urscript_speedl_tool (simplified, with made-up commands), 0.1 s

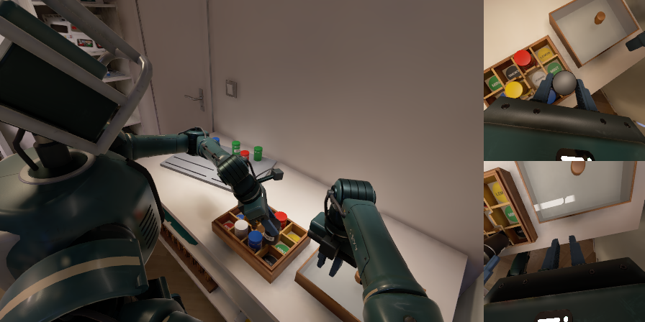R 207 489 332, 0 100 0, 70 0 -72, 20. L 94 493 462, 52 85 0, 0 0 -100, 43. Base. Camera 1500, 1 53 85, 100 -2 0

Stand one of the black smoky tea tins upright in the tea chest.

right: speedl(in_tool([0.000, 0.000, 0.000, 0.00, 0.00, 0.00]), a=5)
right: rq_move(209)
left: speedl(in_tool([-0.023, 0.034, 0.040, 0.00, 0.00, 0.00]), a=5)
left: rq_move(179)
set_base([0.000, 0.000, 0.00])
